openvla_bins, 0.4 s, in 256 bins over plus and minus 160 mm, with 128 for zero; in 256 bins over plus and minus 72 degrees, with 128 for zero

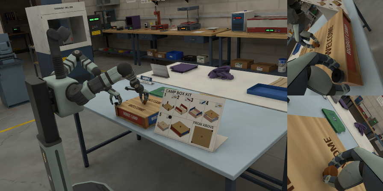R 5 41 1919, 10 92 37, 59 -35 73, 20, tips 13 22 104, 20 53 105, 5 56 105, -8 36 47. L -208 60 1956, 9 94 34, -96 -1 29, 42, tips 13 -12 104, 20 -66 106, 6 -67 105, -8 -34 55. Base. Camera 1613, -10 -93 -34

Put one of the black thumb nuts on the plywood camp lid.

128 128 128 128 128 128 15 128 128 128 128 128 128 128 128 128 128 128 128 129 128 128 121 65 105 134 128 128 128 128 128 128 128 128 128 128 128 128 128 128 128
